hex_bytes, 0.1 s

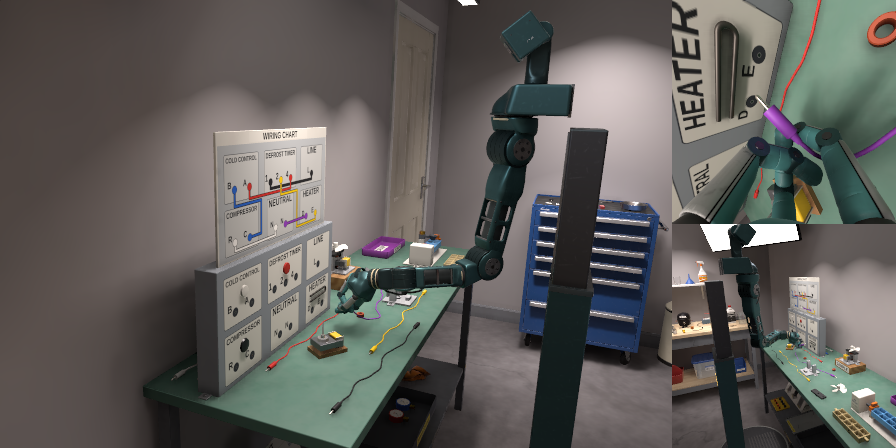R 20 595 1490, -62 76 20, 59 61 -53, 13, tips 0 30 106, 1 0 146, 12 -7 130. Base. Camera 1504, 1 21 98, 100 -3 0

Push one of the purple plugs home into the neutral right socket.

8037E37F0835825791E2E800800800800800800800800800800800800
